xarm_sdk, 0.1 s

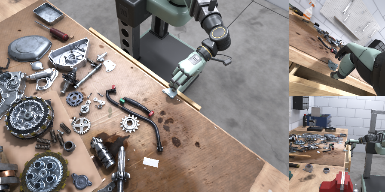R 379 -478 834, -12 -45 -88, -14 -87 47, 53, tips 15 13 124, 24 81 125, 6 80 125, -10 40 66. Camera 541 -900 1535, -29 37 -88, 75 66 3
arm.set_servo_cartesian([379.0, -477.6, 834.2, 152.1, 2.4, -10.5])
arm.set_gripper_position(465)
arm.move_thumb(14.5, 13.2, 124.0)
arm.move_index(23.8, 80.9, 125.1)
arm.move_middle(6.3, 80.4, 125.1)
arm.move_ring(-10.0, 40.2, 65.7)

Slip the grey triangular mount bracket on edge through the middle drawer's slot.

arm.set_servo_cartesian([380.5, -469.2, 829.6, 140.7, 3.1, -11.6])
arm.move_thumb(14.6, 13.1, 124.0)
arm.move_ring(-10.1, 40.7, 65.5)
